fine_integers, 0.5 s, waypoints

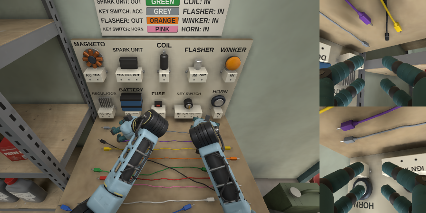R 579 -193 929, 73 -29 -62, 37 93 0, 23, tips 19 -19 131, 19 20 131, -19 20 131, -19 -20 131. L 547 160 941, 44 65 -62, -83 56 0, 23, tips 19 20 131, 19 -20 131, -19 -19 131, -19 19 131. Base. Head 0 41. Camera 138 0 1420, 75 0 -66, 0 -100 0
57883,-19295,92944,4224,22037,-2093,2291,1856,-1921,13109,1857,1990,13065,-1857,1955,13114,-1857,-1950,13116,54738,16017,94114,-10757,20316,5193,2314,1857,1965,13059,1857,-1969,13127,-1857,-1915,13121,-1857,1914,13116,0,0,0,9,7138

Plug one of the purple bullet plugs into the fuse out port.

58385,-18934,92295,3871,22097,-1937,2288,1856,-1952,13098,1857,1983,13070,-1857,2000,13082,-1857,-1995,13084,57748,16935,87391,-13895,20168,5618,2337,1857,2013,13061,1857,-1963,13132,-1857,-1939,13128,-1857,1939,13124,2,1,-2,26,7126
